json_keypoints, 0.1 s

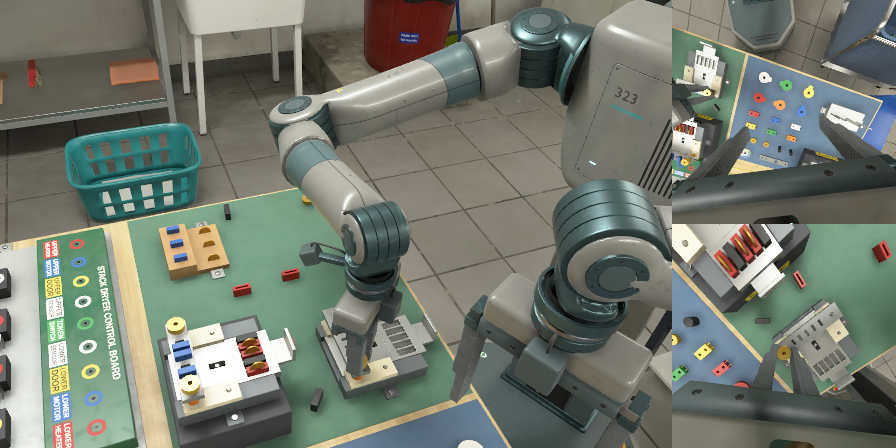R 597 -168 76, 0 0 -100, -96 -28 0, 23. L 683 93 294, 0 0 -100, 0 100 0, 128. Base. Camera 1069 153 845, -58 -48 -66, -67 74 5
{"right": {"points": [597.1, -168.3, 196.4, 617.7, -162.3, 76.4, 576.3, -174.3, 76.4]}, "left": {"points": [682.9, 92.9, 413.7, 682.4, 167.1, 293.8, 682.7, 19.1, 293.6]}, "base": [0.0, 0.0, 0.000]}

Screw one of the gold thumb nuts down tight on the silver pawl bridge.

{"right": {"points": [597.4, -168.4, 197.4, 607.2, -169.7, 77.4, 587.2, -166.9, 77.4]}, "left": {"points": [682.8, 92.8, 413.8, 682.4, 167.0, 293.9, 682.7, 19.0, 293.7]}, "base": [0.1, 0.0, 0.000]}
